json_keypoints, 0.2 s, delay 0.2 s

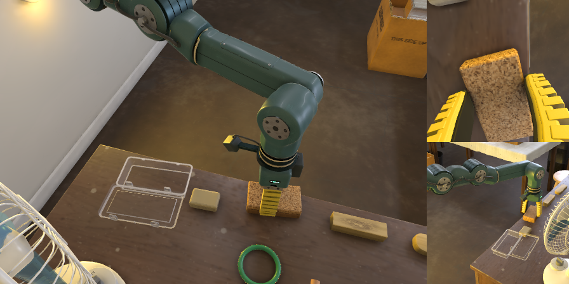R 379 -443 870, 0 0 -100, 28 96 0, 58. Base. Camera 230 -748 1421, 8 64 -76, 99 -15 -2
{"arm": {"points": [379.4, -442.9, 990.3, 368.6, -480.3, 870.3, 390.1, -405.3, 870.3]}, "base": [0.0, 0.0, 0.000]}

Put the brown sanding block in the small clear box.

{"arm": {"points": [378.5, -443.3, 1000.7, 368.4, -477.8, 880.7, 388.3, -408.3, 880.8]}, "base": [0.1, 0.2, 0.000]}
